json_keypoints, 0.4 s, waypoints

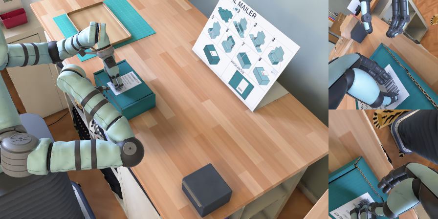R 412 -59 129, 86 28 -43, -45 -1 -89, 29, tips 12 19 104, 17 60 106, 3 60 105. L 475 6 86, 6 0 -100, -4 100 0, 26, tips 12 -20 105, 18 -58 106, 3 -58 105. Base. Camera 143 -912 1108, 33 54 -78, 86 -52 0
{"right": {"points": [309.3, -93.3, 181.2, 423.1, -59.2, 151.2, 401.0, -59.8, 107.2], "thumb": [12.3, 18.6, 104.5], "index": [17.5, 60.4, 105.5], "middle": [3.3, 60.5, 105.3]}, "left": {"points": [467.6, 5.8, 205.5, 473.9, 28.5, 85.6, 475.8, -17.3, 85.8], "thumb": [12.5, -19.9, 104.8], "index": [17.6, -58.2, 105.7], "middle": [3.3, -58.5, 105.2]}, "base": [0.0, 0.0, 0.000]}

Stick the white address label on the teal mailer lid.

{"right": {"points": [323.0, -167.5, 196.5, 444.4, -134.4, 183.7, 410.8, -134.9, 111.5], "thumb": [12.2, 2.8, 104.5], "index": [17.5, 75.9, 105.6], "middle": [3.3, 75.4, 105.3]}, "left": {"points": [475.2, -12.1, 203.2, 480.6, 11.2, 83.3, 482.3, -35.1, 83.3], "thumb": [13.3, -19.9, 104.9], "index": [18.1, -59.1, 106.0], "middle": [3.3, -59.1, 105.5]}, "base": [0.0, -0.1, 0.000]}
